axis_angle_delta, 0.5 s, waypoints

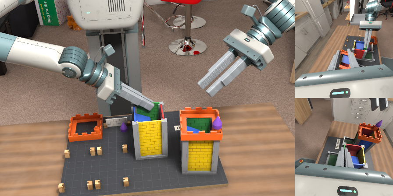R 548 130 152, -2 78 -63, 100 2 0, 3. L 653 280 269, 29 -76 -58, -93 -36 1, 30. Camera 1378 104 753, -82 2 -57, 6 100 -5

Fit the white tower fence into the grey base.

right position: 0.0 0.0 0.0; rotation: -0.55 0.82 0.14 0.1; gripper: 2.0
left position: 0.0 0.0 0.0; rotation: 0.62 0.53 0.58 0.1
